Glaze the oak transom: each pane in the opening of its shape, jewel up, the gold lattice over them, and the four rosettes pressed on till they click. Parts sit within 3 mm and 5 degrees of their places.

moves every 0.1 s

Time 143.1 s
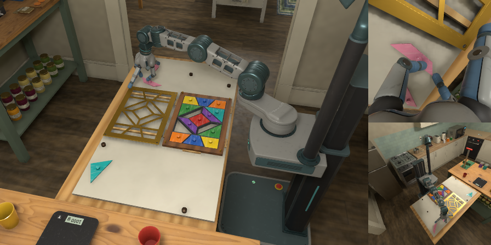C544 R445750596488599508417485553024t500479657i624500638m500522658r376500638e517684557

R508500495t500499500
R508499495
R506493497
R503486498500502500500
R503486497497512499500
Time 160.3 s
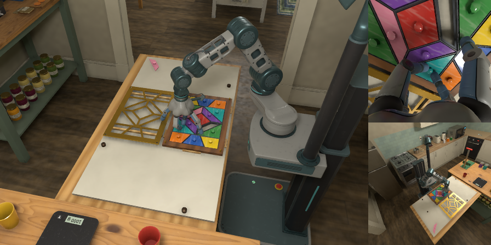C544 R495750504500600501455500411013t500484657i597500656m500516657r403500656e553647524

Rt500497500m500504500
Rt500496500m500505500
hold
Ri503500498r497500498
Rt500499500
R500499500i503500499m500502500
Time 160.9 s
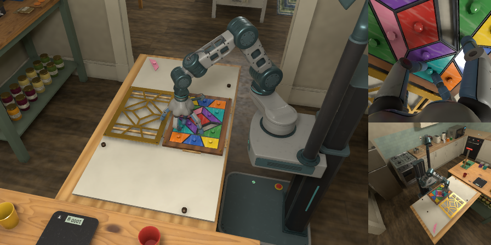C544 R495750504500600501455501411022t500480657i599500654m500520656r400500654e553647524

R500492500
R499484503500501500500t500499500i507500497r493500496
R495478516501507502500t500499501i512500493m500501501r485500491
R490479531502514503500t500498501i515500491r485500491
R485486543503518504500i514500491r488500492
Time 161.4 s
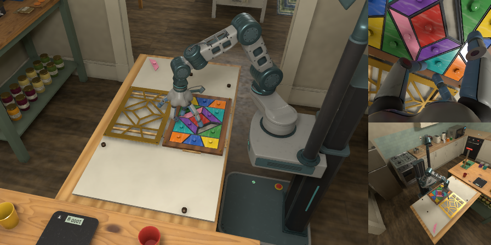C544 R492741513497600502443500418025t500478657i612500647m500523657r387500646e557645527

R483495550504520505500i511500492r491500493
R482500554504521506500i509500493r492500493
R482500555503522507500r494500495e499506515
R482500555503522507500
R483500554503521507500i502500498
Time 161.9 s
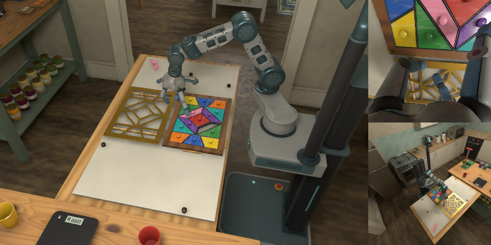C544 R483741541489599511416497445026t500478658i623500639m500523657r377500639e556647534

R482500553502521508500r498500499
R482500554502521508500
R482500554502521509500
R482500553501521509500
R482500554501520509500
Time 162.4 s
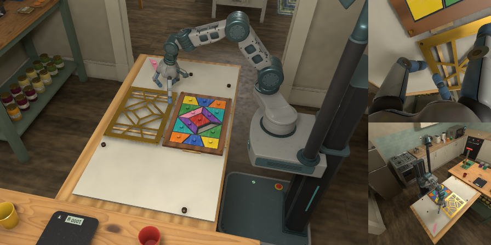C544 R473741570481596518403484480026t500478658i624500638m500523657r376500638e552651543

R482500554501520510500e491514519
R481500553500520510500e491516520
R482500553500520510500
R482501554500520511500
R481501554499520511500
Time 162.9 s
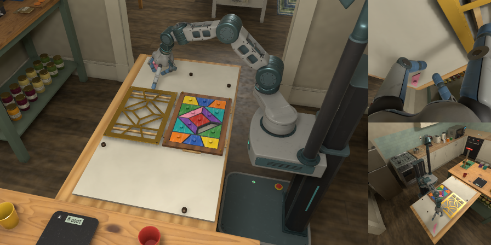C544 R464741599473592527407468516026t500478658i624500638m500523657r376500638e545658553

R482500554498519512500
R481500553499519512500
R481500553499519512500
R481500553498519512500
R483500550498517512500
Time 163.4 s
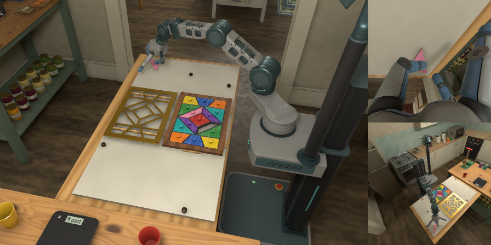C544 R454741628465587534427452548026t500478658i624500638m500523657r376500638e537670565

R484500545498515511500e486533519
R487500534499510508500
R490500524499506505500
R494499511
R498500503
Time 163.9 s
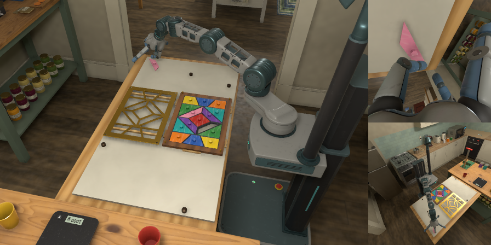C544 R450741641462585537439447559026t500478658i624500638m500523657r376500638e531683572

hold
hold
hold
hold
R500506500
R500513499
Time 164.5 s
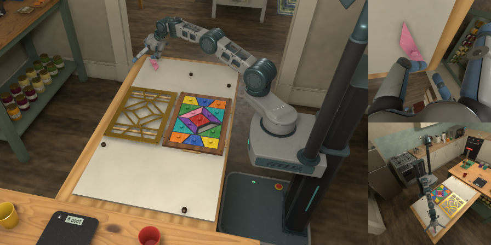C544 R450742641461585537439447558026t500478658i624500638m500523657r376500638e531683572

R500516499
R500513500
R500509500
R501505499
R503501496
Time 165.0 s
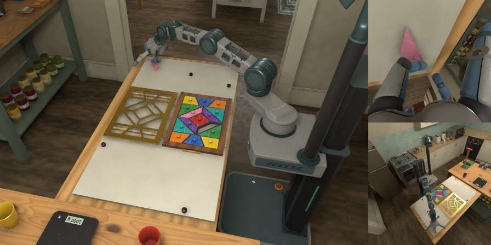C544 R450747641461584537439446558025t500478657i624500638m500523657r376500638e531685572

R507500493
R512500489
R517500485
R521500480t500498500
R524500477
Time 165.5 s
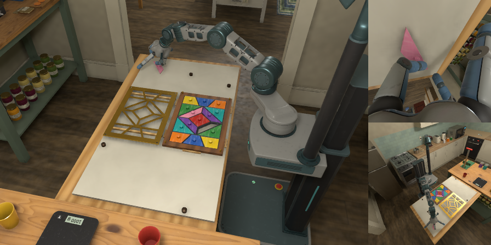C544 R458747633461584537439446558025t500478657i624500638m500523657r376500638e539675570

R525500476t500498501e526479490
R525500477
R522500479
R519501482
R514501487
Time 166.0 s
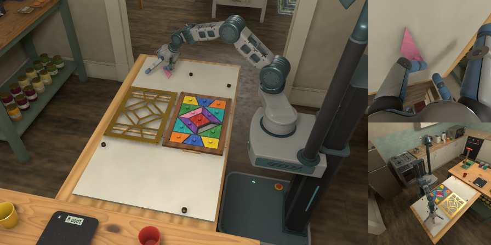C544 R469747622461584537439446558025t500478657i624500638m500523657r376500638e551665564

R509500492
R504495496
R501490498499500499500t500498500
R501490499495502496500t500499500
R502493498490503493500t500501500
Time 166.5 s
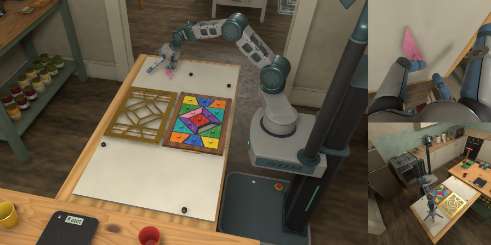C544 R471744620465587534438451562027t500476658i624500638m500523657r376500638e552662563

R502497497488504490500t500501500
R503498497487505488500
R503499496486505488500
R504500497486505488500
R505500497487506487500
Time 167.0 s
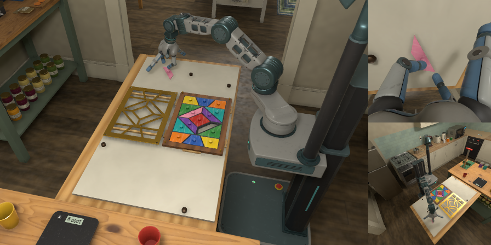C544 R474744618486598513437481575026t500477658i624500638m500523657r376500638e543667568

R504500496488506488500
R503500495490504490500
R505500496493503492500
R504501497
hold
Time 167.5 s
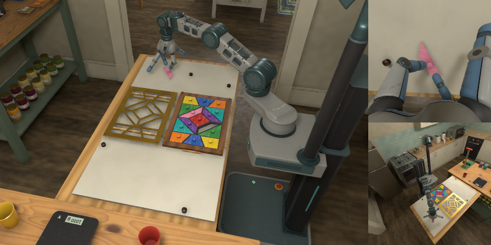C544 R476744615500600501440499580026t500477658i624500638m500523657r376500638e533676570

R501500500499500500500
hold
R500500500500500500500
hold
hold
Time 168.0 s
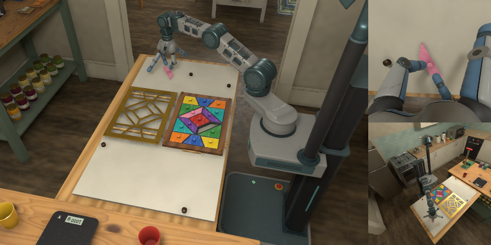C544 R476744615500600500440500580026t500477658i624500638m500523657r376500638e533676571

hold
R500507500
R500514500
R500518500
R500516500
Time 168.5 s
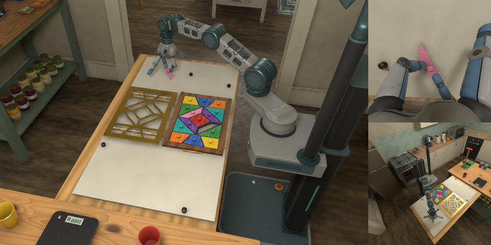C544 R476749616500600500441500580026t500477658i624500638m500523657r376500638e533678571

R500512500
R500509500t500506500m500495500
R500505500
Rt500505500m500495500
Rt500505500m500495500
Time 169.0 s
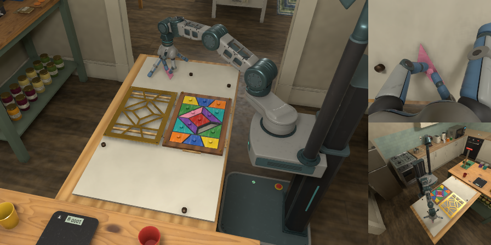C544 R476752616500600500440500580016t500483657i624500638m500518657r376500638e533678571

Rt500505500m500495500
Rt500501500m500499500
Rt500502498m500495497r501500501
Rt500505496i496500503m500490494r504500504
R500502500t500506496i493500506m500489494r507500506
R500495500t500506497m500490495r507500506
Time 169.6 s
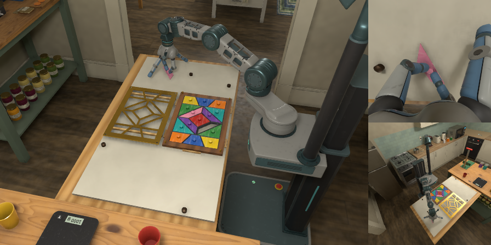C544 R476752616500600500440499580012t500485656i621500641m500516657r379500641e533678571

R501486498500499499500i493500505r507500506
R504476490500494500500i493500505r507500505
R509472478500487500500i493500505r507500505e517474491
R515478465500482500500i493500505r507500505
R520489455499479500500i493500505r507500505
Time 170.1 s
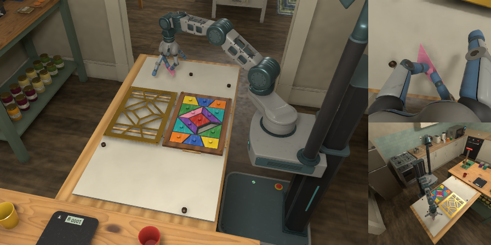C544 R480742607500600501428499570012t500485656i611500649m500516657r389500649e540668567

R522496450499478500500i493500504r507500504
R523499449499478499500i493500504r503500502
R522499450499478499500
R522500449499478499500i495500503r502500501
R522500450499478500500i496500502r501500500
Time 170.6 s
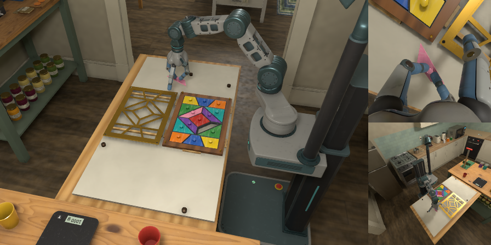C544 R491741581500600501407500536012t500485656i602500654m500516657r394500652e555653555

R522500450499478500500
R522499450499478499500r502500501
R522499449500478499500i498500501r504500502
R522500450500478499500e522490481
R522500450499478499500e521492483
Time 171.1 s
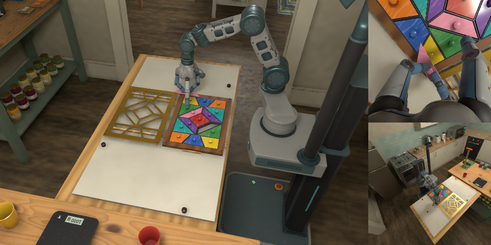C544 R503741554500600501400500496012t500485656i598500656m500516657r399500654e567645543

R522500450499478499500r503500501
R521500450499478500500
R521499450499478499500r503500501
R521499450499478499500
R521500450500478499500
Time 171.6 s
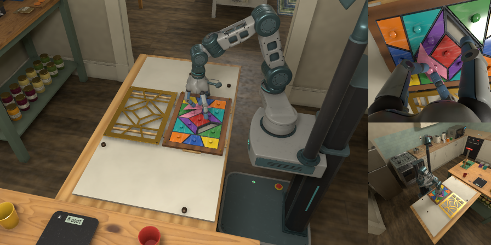C544 R514741528500600500410500457012t500485656i598500656m500516657r402500656e577640535

R522501451500479499500
R520503454499480499500
R517506460499482500500
R512510473499488500500
R507512485499493499500
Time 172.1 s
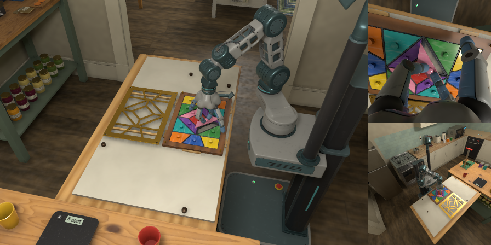C544 R524744506499600501429500430012t500485656i598500656m500516657r403500656e579639530

R503509494
hold
hold
hold
hold
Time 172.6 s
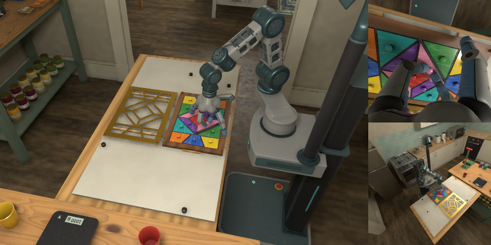C544 R524746505500600500430500428012t500485656i598500656m500516657r403500656e578639530

R500502500500499500500
R500505500
R500507500500499501500
R500507500
R500507500
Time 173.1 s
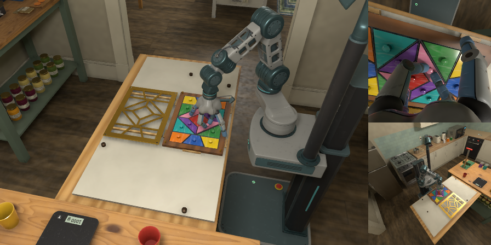C544 R524749505500600500431500427012t500485656i597500656m500516657r403500656e577640529

R500506500t500504498m500493497e499504496
Rt500501499m500498499
Rt500499500m500501500
Rt500497500m500503500
Rt500496500m500505500
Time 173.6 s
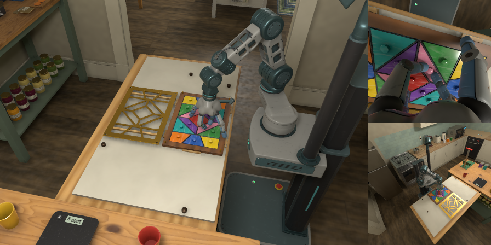C544 R524750505500600500431500427016t500483657i597500656m500518657r403500656e577640528

R500501501m500504500
hold
hold
R500499500
R500494500t500498500m500502500
R499486500500501500500t500498500i506500497r494500497
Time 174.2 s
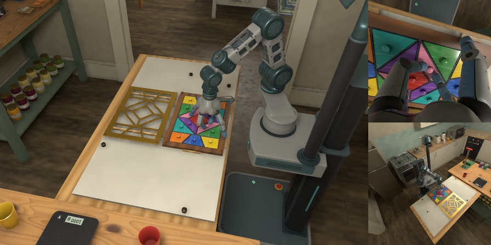C544 R524748505500600500431500427022t500480656i598500656m500521656r403500656e577640528

R497475499500505500500t500498501i515500491m500501501r486500492
R493469498501511499500i516500490r485500491
R483474495501515499500i514500491r485500491
R474484492500515500500i513500491r489500492
R475493493500511500500i510500492m500501500r490500493
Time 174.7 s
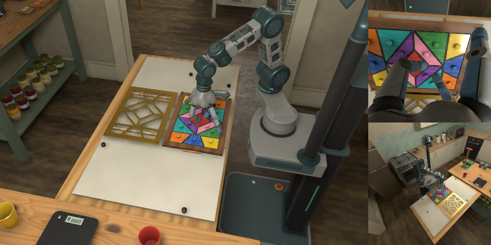C544 R516736503500600500418500443025t500478657i618500643m500522657r383500644e577639529

R482498495500506500500i508500494r492500493
R490500497
hold
hold
Ri501500499
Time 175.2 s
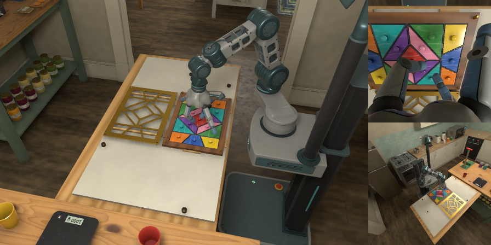C544 R513736502500600500416500446026t500478657i623500639m500523657r377500639e572640528

hold
Rt500496502i499500501m500503502r501500501
Rt500479506i492500507m500520506r508500507
Rt500454506i481500513m500545506r519500513
Rt500446501i474500516m500557500r526500516
Rt500453495i477500513m500553495r523500513
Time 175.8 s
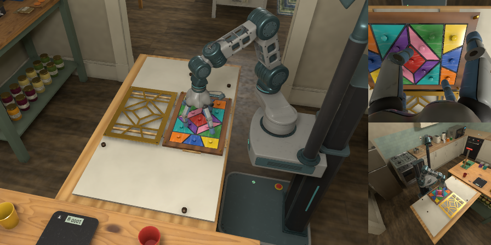C544 R513736502500600500416500446121t500429663i604500652m500568663r396500652e572640528

Rt500470493m500534493
hold
hold
hold
R493500504t500512500i487500500m500489500r513500500
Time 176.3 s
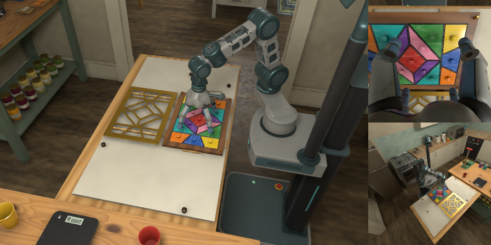C544 R513736502500600500416500446160t500407658i594500657m500593658r406500657e572640528

R483501508m500488500
R471503513t500511500i488500500m500489500r511500500
R462504517t500510499i489500499m500490499r511500499
R454504521t500510500i489500500m500489500r511500500
R450504523t500502500i495500501m500496501r504500501
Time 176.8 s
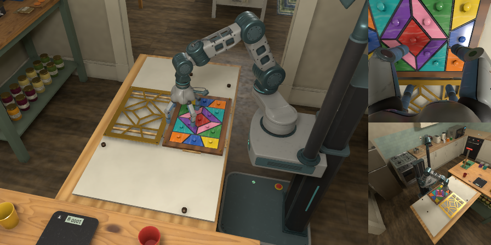C544 R494738510501600500416501446128t500427658i574500657m500574658r426500658e560644528

R449504523t500503500i496500500m500497500r503500500e461520502
R449504523t500502500i497500500m500498500r503500500
R449504523t500507500i491500500m500491500r509500500
R449504523t500501500i499500500m500500499r500500499
R452505521t500504500i494500500m500495500r505500500
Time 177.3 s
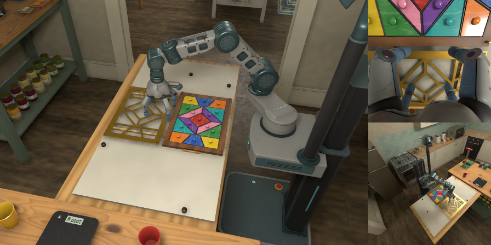C544 R468740523501600500416501446120t500430658i569500658m500570658r430500658e539655529

R457505519t500498500i502500500m500502500r498500500
R467506514m500501500r499500500
R479506509
R490504504
hold
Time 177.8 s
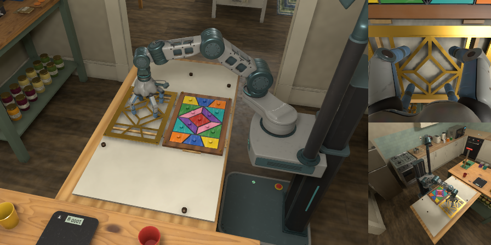C544 R455743528500600500416500446123t500429658i570500658m500571658r429500658e526662530

R499500500
hold
hold
R500508500
R500516500
R500519500
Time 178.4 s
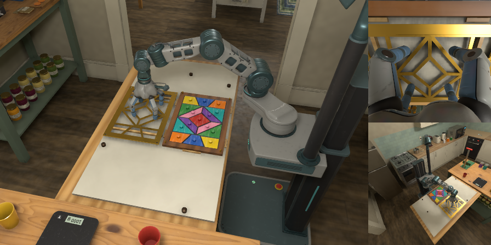C544 R455747528500600500416500446123t500429658i570500658m500571658r429500658e525663530

R500517500
R501514500e500509502
R500511500e501508502
R500506500e499502500
R500503500e499500500
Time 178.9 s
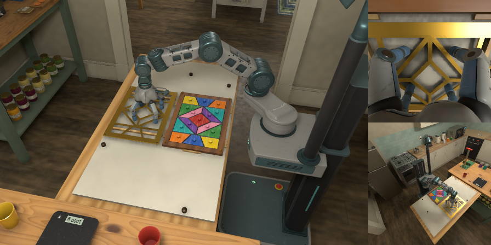C544 R455753528500600500416500446123t500429658i570500658m500571658r429500658e524666530

hold
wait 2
Rt500504500i496500500m500496500r505500500
hold
Rt500504500m500496500
Rt500504500i501500500m500496500r505500500
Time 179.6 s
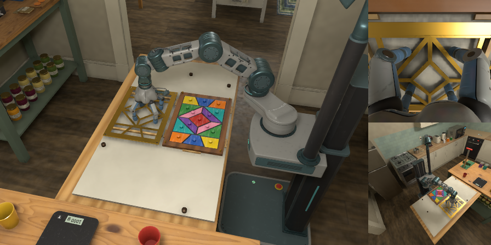C544 R455753528500600500416500446115t500433658i568500658m500567658r434500658e524667530

R500500500t500502500i496500500r504500500
Rt500509500i485500500m500486500r514500500
Rt500515499i474500498m500475498r524500498
Rt500518499i471500498m500472498r528500498
R500495500
R500487500
R507479498r527500497
R519475496
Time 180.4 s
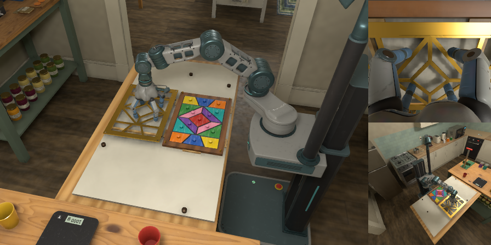C544 R457748527500600500416500446113t500435657i567500658m500566658r435500658e526664530

R532477494
R541486492
R545494491
R546498491
R546498491
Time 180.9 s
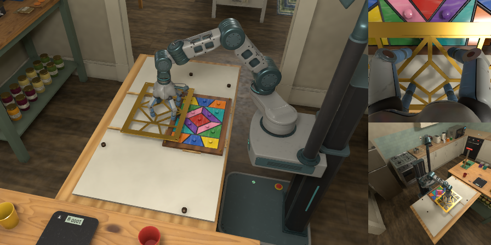C544 R479743523500600500416500446113t500435657i567500658m500566658r435500658e544652531

R547498491
R547498491
R546498492
R546498492e536490501
R546499491e537491501
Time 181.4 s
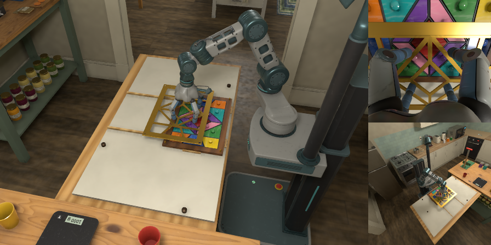C544 R503743519500600501416500446113t500435657i567500658m500566658r435500658e564644531

R546499491
R543500491
R537503493
R527506495
R515505497
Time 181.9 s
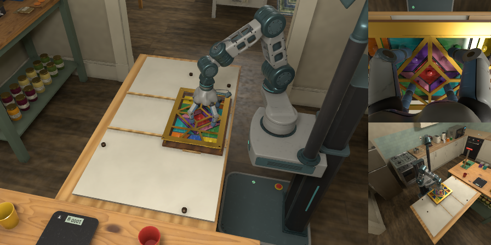C544 R522745515500600500416500446113t500435657i567500658m500566658r435500658e579640532

R505502499
hold
R500499500
hold
hold
R500501501
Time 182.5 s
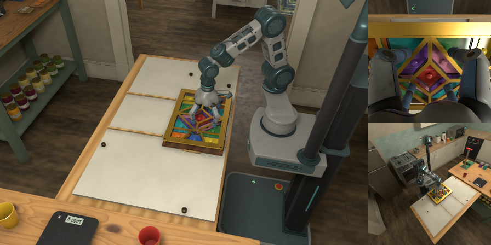C544 R523746515500600500416500446113t500435657i567500658m500566658r435500658e580640532

R500503501
R500505501
R500505500
R500505500
R500503500500500501500
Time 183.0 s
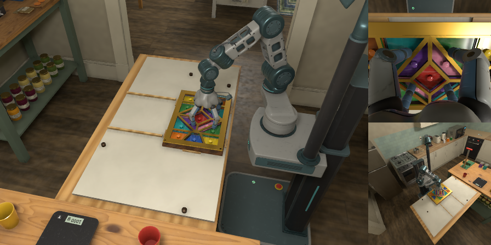C544 R523749515500600500416500446113t500435657i567500658m500566658r435500658e578640531

R500502500
R500501499
hold
R500499500
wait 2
R500500500t500508500i486500500m500486500r514500500
Rt500501500i499500500m500501500r499500500
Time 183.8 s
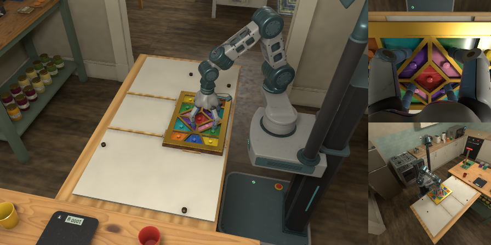C544 R523750515500600500416500446113t500434657i567500658m500566658r435500658e577641531

Rt500498500i502500500m500502500r498500500
Rt500497500i503500500m500503500r497500500
hold
Rt500498500i501500500m500501500r498500500
hold
Rt500499500
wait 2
R500499500
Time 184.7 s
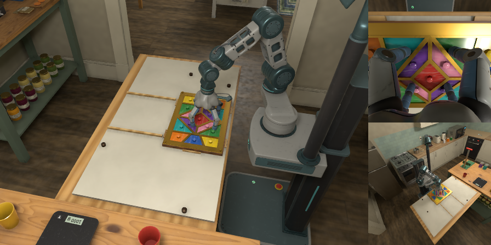C544 R523750515499600500416500446119t500431657i569500658m500569658r431500658e578641531

R500497500
R500494500
R500490500
R500487501500501500500t500506500i495500500m500495500r505500500
R502486503500503499500t500512500i489500500m500489500r511500500
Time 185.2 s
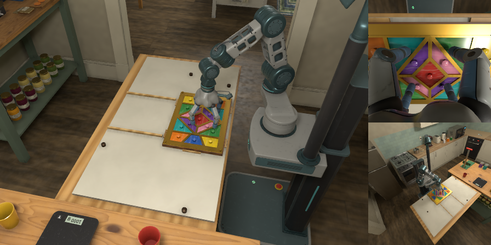C544 R523746515499600500416500446118t500432657i569500658m500569658r432500658e580640532

R504487508500506500500t500512500i489500500m500489500r511500500
R511492523500511500500t500512500i489500500m500489500r511500500
R519497538500515500500t500512500i488500500m500489500r512500500
R525499548500518500500t500512500i488500500m500488500r512500500
R526500551500520500500t500512500i488500500m500488500r512500500
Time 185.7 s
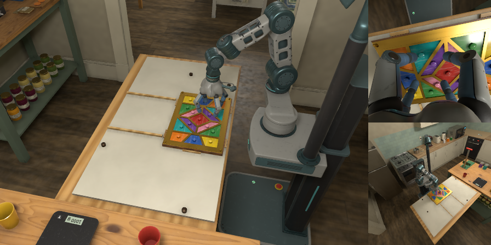C544 R530742529499600500406499466082t500451658i552500658m500552658r449500658e590638536

R526500552500521499500t500512500i487500500m500488500r513500500
R526500553500521499500t500512500i487500500m500487500r513500500
R527500553500520500500t500505500i487500500m500487500r513500500
R527500553501520500500t500505500i494500500m500494500r506500500
R527500552501521499500t500504500i494500500m500494500r505500500
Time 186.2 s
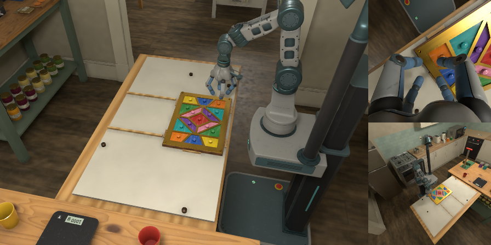C544 R544742557499600500400499503051t500465658i535500658m500535658r466500658e602637540

R526500551501521499500t500506499i494500498m500494498r507500498e511503507
R525501549500519500500t500501499i498500499m500498499r502500499e510505509
R523502545500517500500t500499500i499500500m500499500
R516505534501512500500t500499501
R509507521501507500500
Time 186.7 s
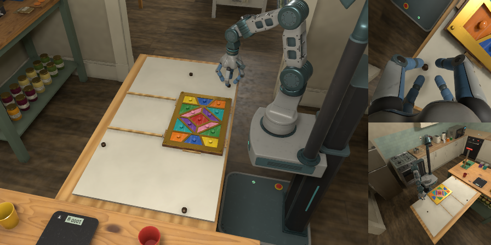C544 R556744581500600499406500534045t500468657i531500657m500532657r469500657e605639545

R505505509
R502502503
hold
hold
hold
